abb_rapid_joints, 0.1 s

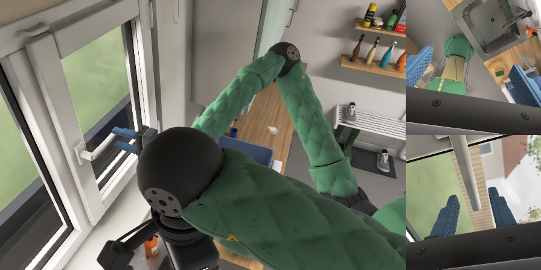R joints -5 133 9 118 -146 72 -161, 744 -586 1691, 72 -69 0, 0 0 100, 42. L joints 147 3 -120 58 149 -104 46, 735 -96 1838, 0 0 -100, 0 -100 0, 110. Torso joints 902. Camera 806 83 2261, -34 -68 -65, -91 41 5
T_ROB_R: MoveAbsJ [-4.9,133.2,9.1,118.1,-145.9,72.2,-161.5], vmax, fine, tool0;
T_ROB_R: g_MoveTo 42.3;
T_ROB_L: MoveAbsJ [147.2,3.4,-120.2,58.1,149.3,-104.1,46.4], vmax, fine, tool0;
T_ROB_L: g_MoveTo 110.0;
Set_torso [902.3];

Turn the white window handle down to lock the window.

T_ROB_R: MoveAbsJ [-6.2,132.8,8.8,115.7,-147.5,70.1,-161.6], vmax, fine, tool0;
T_ROB_L: MoveAbsJ [147.4,3.6,-120.2,58.4,149.3,-104.1,46.4], vmax, fine, tool0;
